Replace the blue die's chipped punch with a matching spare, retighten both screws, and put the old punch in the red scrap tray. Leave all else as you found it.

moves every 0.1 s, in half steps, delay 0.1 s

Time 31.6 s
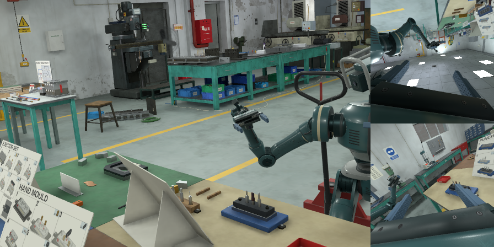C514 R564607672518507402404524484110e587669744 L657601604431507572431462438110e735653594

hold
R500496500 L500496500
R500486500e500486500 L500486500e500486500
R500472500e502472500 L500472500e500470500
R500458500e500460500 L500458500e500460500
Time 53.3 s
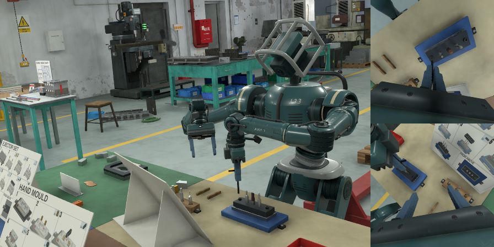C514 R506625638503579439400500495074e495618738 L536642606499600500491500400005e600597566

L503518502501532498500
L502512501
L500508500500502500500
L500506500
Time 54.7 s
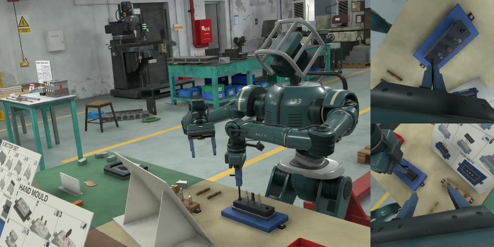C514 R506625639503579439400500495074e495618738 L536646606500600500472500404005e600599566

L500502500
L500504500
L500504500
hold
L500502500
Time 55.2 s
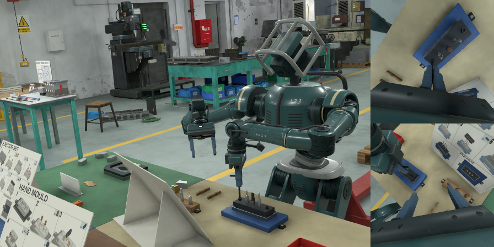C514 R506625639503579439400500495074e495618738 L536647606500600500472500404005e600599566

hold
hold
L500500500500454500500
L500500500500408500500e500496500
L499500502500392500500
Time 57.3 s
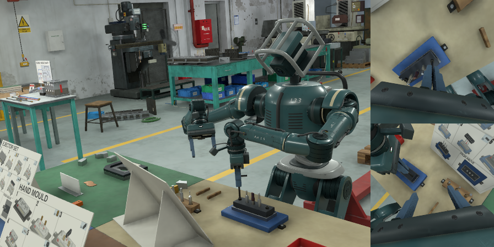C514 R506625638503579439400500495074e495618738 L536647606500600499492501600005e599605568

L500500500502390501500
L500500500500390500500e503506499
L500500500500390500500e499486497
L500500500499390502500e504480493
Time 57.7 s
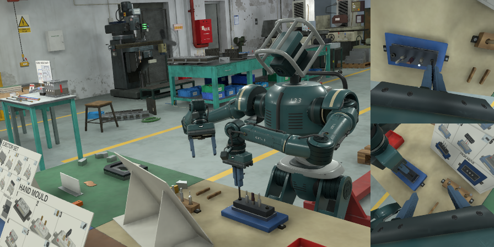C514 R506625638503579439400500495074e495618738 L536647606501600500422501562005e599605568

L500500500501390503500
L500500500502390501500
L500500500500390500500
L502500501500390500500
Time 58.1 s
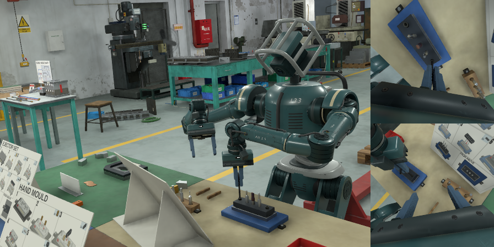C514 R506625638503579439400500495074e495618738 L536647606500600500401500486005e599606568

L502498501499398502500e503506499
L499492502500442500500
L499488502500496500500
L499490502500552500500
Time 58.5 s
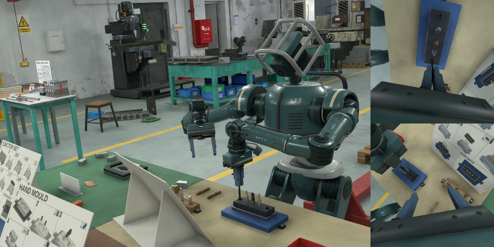C514 R506625638503579439400500495074e495618738 L536646606501600500424500435005e599606568

L500496500502590501500
L501500498500606500500
L500500500500608500500
L500500500500608500500e498488499
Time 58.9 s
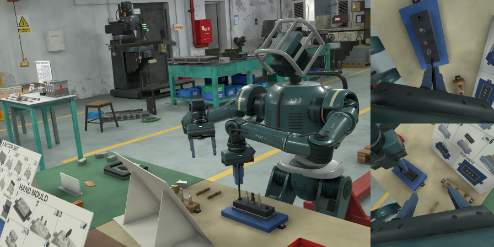C514 R506625638503579439400500495074e495618738 L536645606500600500400500495005e599605567

L500500500500608500500
L500500500500608500500
L500500500500608500500
L500500500500608500500
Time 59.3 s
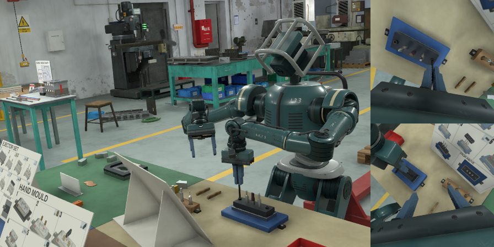C514 R506625638503579439400500495074e495618738 L536645606500600500427500568005e599603567

L502500501500610500500e498486499
L502500501498610499500
L500498500498608499500
L500498500501608498500
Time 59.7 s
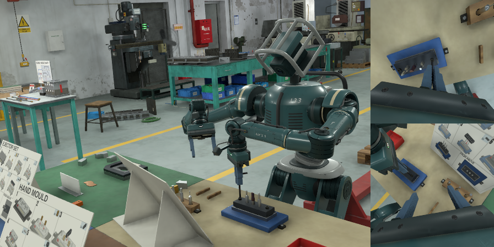C514 R506625639503579439400500495074e495618738 L536645606500600500499500600005e599601567

L500500500501610498500
L500502500500608500500
L500500500500608500500e501492498
L501500498500610500500
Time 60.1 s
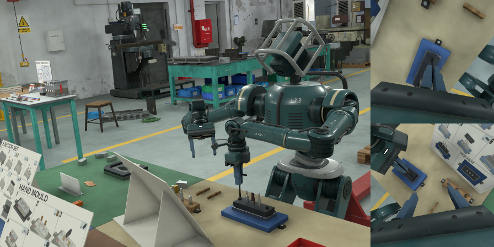C514 R506625639503579439400500495074e495618738 L536645606500600500572500570005e599600567

L500500500500610500500
L500500500500608500500
L500498500500608500500e501490498
L500498500500608500500
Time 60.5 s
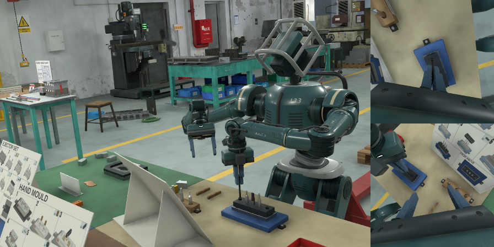C514 R506625639503579439400500495074e495618738 L536645606500600500600500496005e599599566

L500500500500610500500
L500502500500610500500
L500500500500610500500
L500500500500608500500e501490498
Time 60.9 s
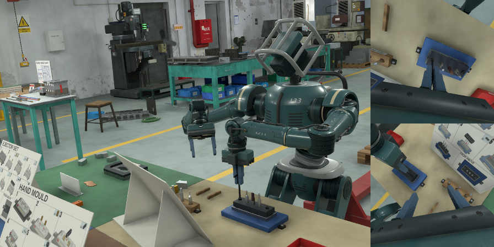C514 R506625639503579439400500495074e495618738 L536645606500600500566500425005e600598566

L500500500500600500500
L500500500500564500500
L500504500
L500508500500504500500
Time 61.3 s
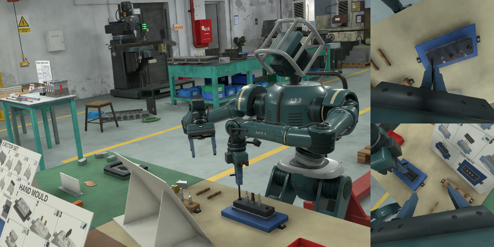C514 R506625638503579439400500495074e495618738 L536645606500600500513500401005e600597566

L500510500
hold
hold
hold
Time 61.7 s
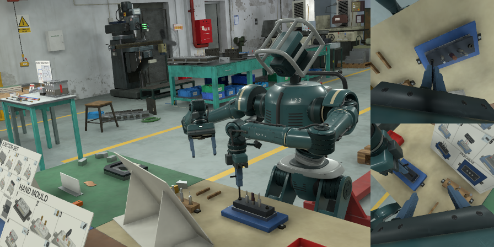C514 R506625638503579439400500495074e495618738 L536647606500600500513500401005e600598566

L500500500500454500500
L499500502500410500500
L499500502500392500500
L499500502500390500500e500500500
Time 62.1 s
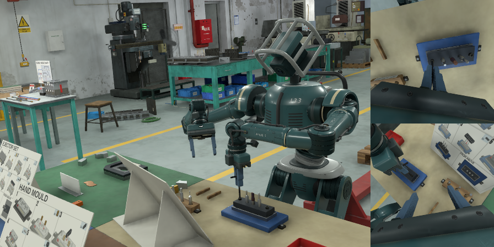C514 R506625638503579439400500495074e495618738 L536647606500600500552500415005e599599566

L497500501500390500500
L497500501500390500500
L497500501499390502500
L498500499499390502500
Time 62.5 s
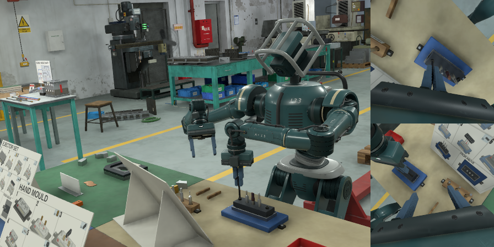C514 R506625639503579439400500495074e495618738 L536647607501600500598499480005e599600567

L498500499499390502500
L498500499499390502500e500502500
L498500499499390502500
L498500499502390501500
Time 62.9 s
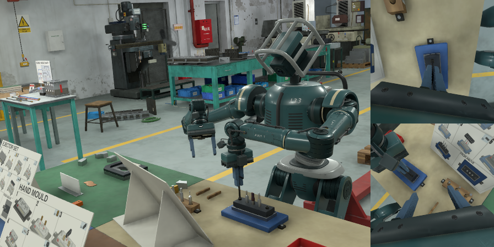C514 R506625639503579439400500495074e495618738 L536647607500600499582500558005e599601567

L498500499502390501500
L498500499499390502500e500500500
L498500499499390502500
L498500499499390502500
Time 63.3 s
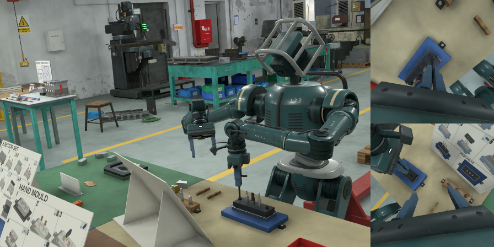C514 R506625639503579439400500495074e495618738 L536646606501600500513500599005e599602567

L498500499500390500500
L500500500499390502500
L500500500499390502500
L500500500501390503500e503506499
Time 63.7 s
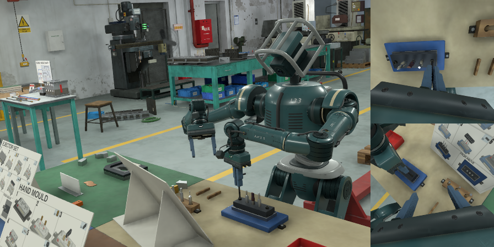C514 R506625638503579439400500495074e495618738 L536646606501600500445501583005e599604568

L500500500502390501500
L500500500499390502500
L500500500499390502500
L500500500499390502500
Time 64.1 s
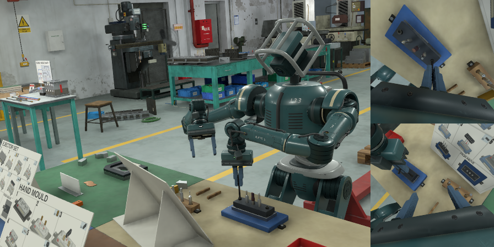C514 R506625638503579439400500495074e495618738 L536646606500600500400500507005e599607568

L500500500500390500500e502508501
L499500502500398500500
L499494502499444502500
L499488502499498502500
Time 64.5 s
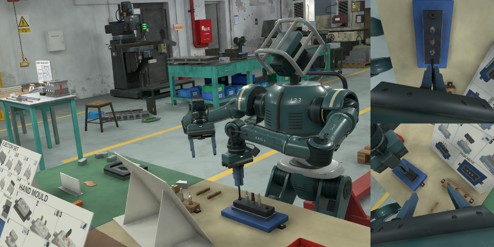C514 R506625638503579439400500495074e495618738 L536646606501600500422501437005e599608569

L500488500502552501500
L500494500502590501500e503468490
L500500500500606500500e504460489
L500500500500608500500
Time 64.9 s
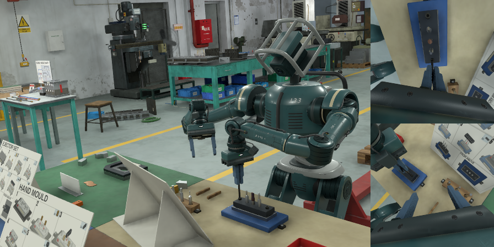C514 R506625639503579439400500495074e495618738 L536645606500600500403500477005e599603567

L500500500501608498500
L500500500501608498500
L500500500500608500500
L500500500500608500500
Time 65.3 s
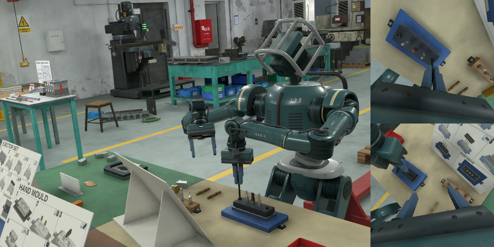C514 R506625639503579439400500495074e495618738 L536645606500600500416500554005e599602567

L501500498500608500500e502486497
L502500501500608500500
L502500501500608500500
L500500500500610500500
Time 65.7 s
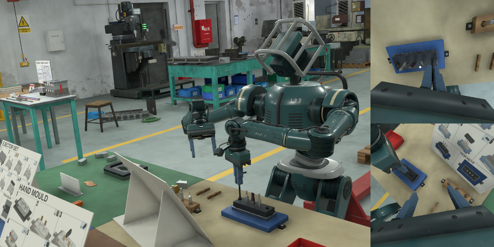C514 R506625639503579439400500495074e495618738 L536645606500600500471500596005e599600566

L500498500500610500500
L500498500500608500500
L500500500500608500500e501488498
L500500500500610500500
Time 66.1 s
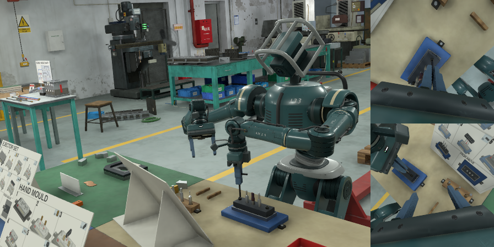C514 R506625638503579439400500495074e495618738 L536645606500600500549500587005e599599566

L500500500500610500500
L500500500500608500500
L500500500500608500500
L500500500500610500500
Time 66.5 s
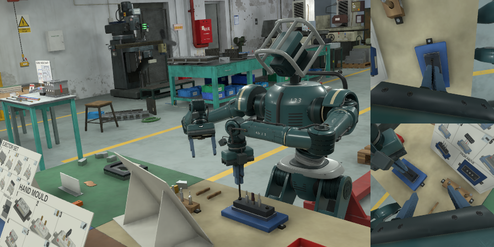C514 R506625638503579439400500495074e495618738 L536645606500600500599500515005e600598566

L500500500500610500500
L500500500500608500500e501488498
L500500500500608500500
L500498500500610500500
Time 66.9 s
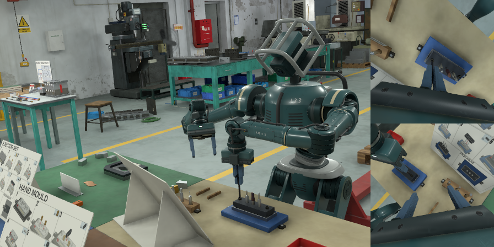C514 R506625639503579439400500495074e495618738 L536645606500600500579500438005e600596566

L500500500500608500500
L500502500500602500500
L500502500500564500500
L500504500500524500500
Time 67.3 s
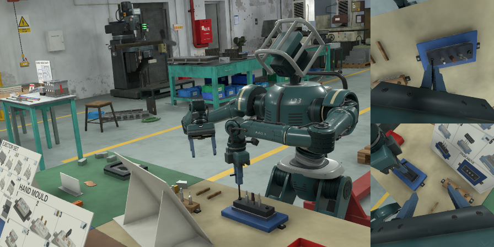C514 R506625639503579439400500495074e495618738 L536645606500600500515500401005e599597566

L500508500
L500510500
hold
L500502500
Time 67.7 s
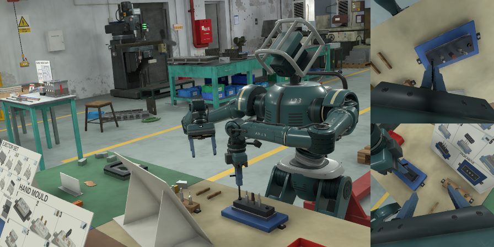C514 R506625638503579439400500495074e495618738 L536646606500600500511500401005e600598566

hold
hold
L500500500500454500500
L500500500500408500500e500498500
L499500502500392500500
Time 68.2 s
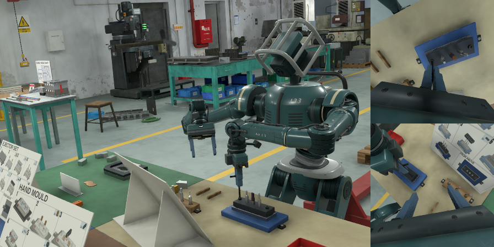C514 R506625639503579439400500495074e495618738 L536646606500600500534500406005e600598566

L499500502499392502500
L499500502499390502500
L497500501500390500500
L497500501500390500500e496500502
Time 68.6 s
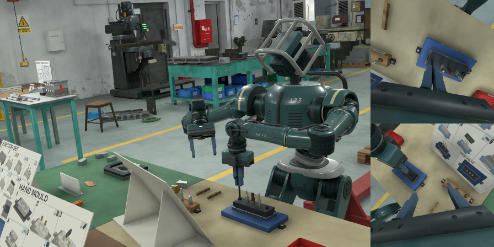C514 R506625639503579439400500495074e495618738 L536646607500600500591500459005e599599567

L497500501500388500500
L498500499499388502500
L498500499499390502500
L498500499499390502500e500502500
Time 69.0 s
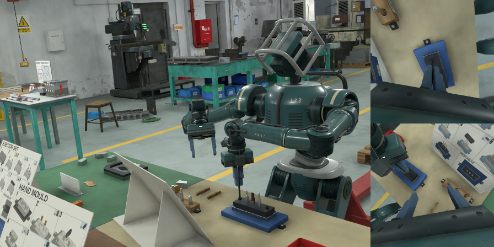C514 R506625639503579439400500495074e495618738 L536646607500600499592500540005e599600567

L498500499500390500500
L498500499502390501500
L498500499499388502500
L498500499499388502500e500502500
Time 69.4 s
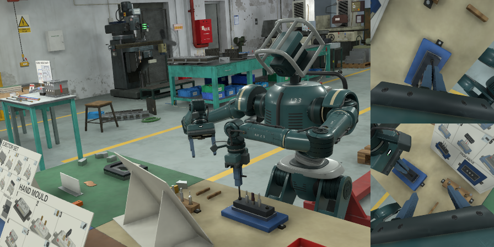C514 R506625638503579439400500495074e495618738 L536646606501600500534500594005e599601567

L498500499499390502500
L500500500501390503500
L500500500501390503500
L500500500500390500500
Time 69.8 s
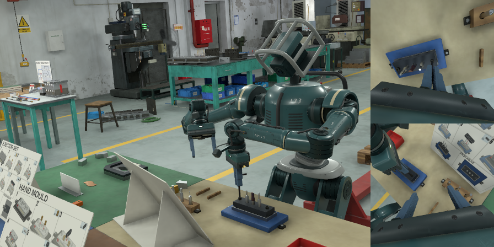C514 R506625639503579439400500495074e495618738 L536646606500600500463500593005e599602567

L500500500500390500500e499504502
L500500500499390502500
L500500500501388503500
L500500500501388503500
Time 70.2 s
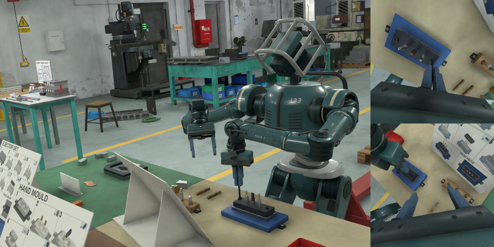C514 R506625638503579439400500495074e495618738 L536646606500600500404500527005e599604567

L500500500500390500500e499506502
L500500500500390500500
L499498502499398502500
L499494502499444502500
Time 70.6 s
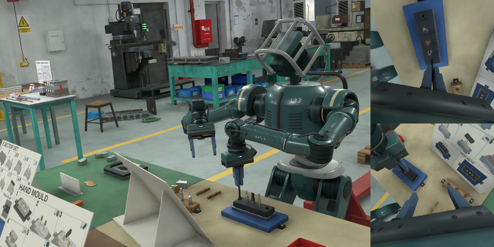C514 R506625639503579439400500495074e495618738 L536646606501600500410501457005e599605568

L500488500500498500500
L500488500502552501500
L500496500502588501500
L500500500500604500500e499484497
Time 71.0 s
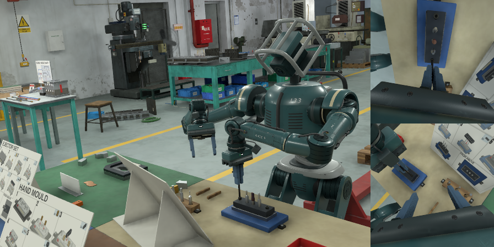C514 R506625639503579439400500495074e495618738 L536644606500600500410500457005e599605568

L500500500500608500500
L500500500500608500500
L500500500500608500500
L500500500500608500500
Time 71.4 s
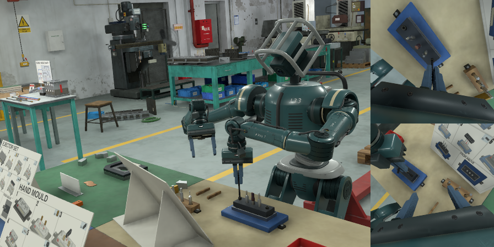C514 R506625639503579439400500495074e495618738 L536644606500600500406500535005e599603567

L502500501500610500500
L502500501498610499500e498486499
L500500500498608499500
L500500500501608498500
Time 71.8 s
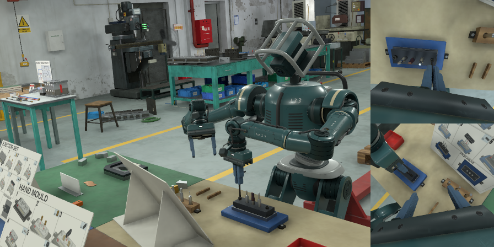C514 R506625638503579439400500495074e495618738 L536644606500600499461500592005e599601567

L500500500501610498500
L500500500500610500500
L500500500500608500500
L500500500500608500500e501488498
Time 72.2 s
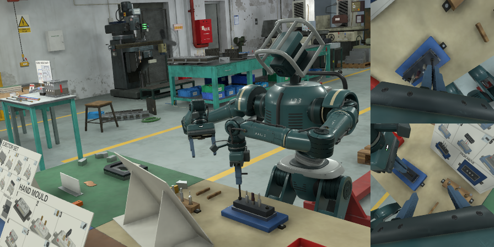C514 R506625639503579439400500495074e495618738 L536645606500600500540500592005e599600567

L500498500500608500500
L500498500500608500500
L500500500500610500500
L500500500500610500500
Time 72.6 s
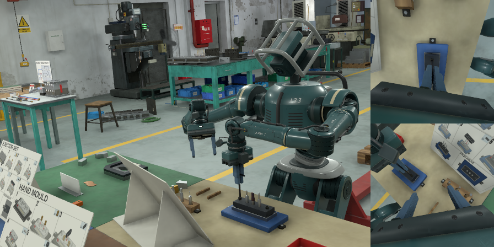C514 R506625639503579439400500495074e495618738 L536644606500600500594500535005e599599566

L500500500500608500500
L500500500500608500500
L500500500500610500500e501492498
L500500500500610500500
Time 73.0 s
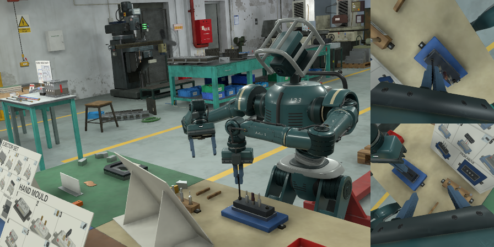C514 R506625639503579439400500495074e495618738 L536644606500600500590500456005e599598566

L500500500500608500500
L500498500500608500500
L500500500500602500500
L500502500500564500500
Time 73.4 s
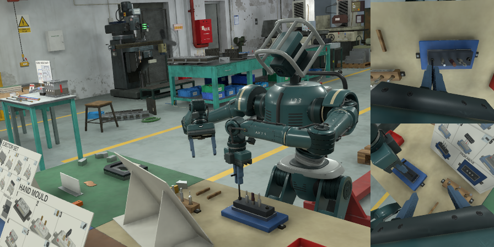C514 R506625639503579439400500495074e495618738 L536644606500600500530500405005e600598566

L500504500500524500500
L500508500
L500510500e500498500
hold
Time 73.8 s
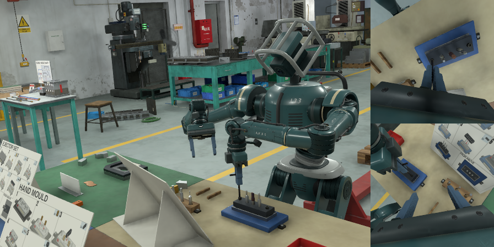C514 R506625639503579439400500495074e495618738 L536645606500600500511500401005e600598566

hold
hold
L500500500500454500500
L499500502500408500500
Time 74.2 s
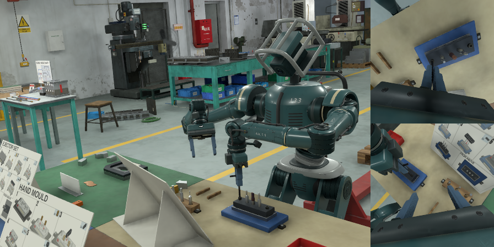C514 R506625639503579439400500495074e495618738 L536646606500600500515500401005e600598566

L499500502500392500500
L499500502499390502500e496500502
L497500501499390502500
L497500501500390500500
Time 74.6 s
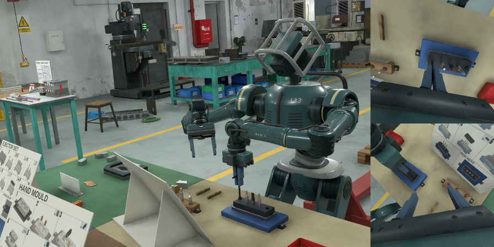C514 R506625639503579439400500495074e495618738 L536646607500600500582500442005e599599566

L497500501500390500500
L497500501499390502500
L498500499501390503500e504502498
L498500499501390503500
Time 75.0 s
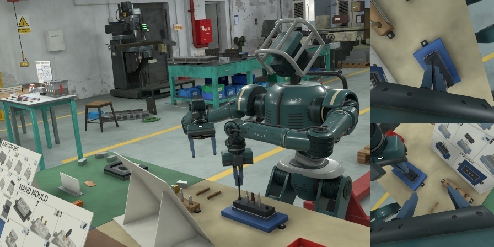C514 R506625639503579439400500495074e495618738 L536646607501600499598500520005e599600567

L498500499500388500500
L497500501500388500500
L498500499499390502500
L498500499499390502500e500500500
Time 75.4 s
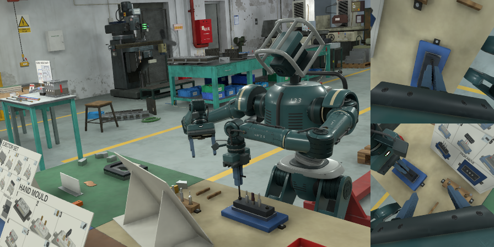C514 R506625638503579439400500495074e495618738 L536646606501600500552500586005e599602567

L498500499499390502500
L498500499501390503500
L498500499501390503500
L498500499499388502500
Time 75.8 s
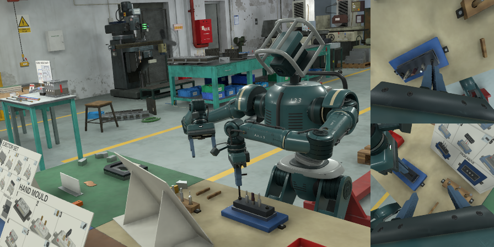C514 R506625639503579439400500495074e495618738 L536646606500600500473500596005e599603567

L500500500499390502500e499506502
L500500500499390502500
L500500500501390503500
L500500500502390501500e503508499
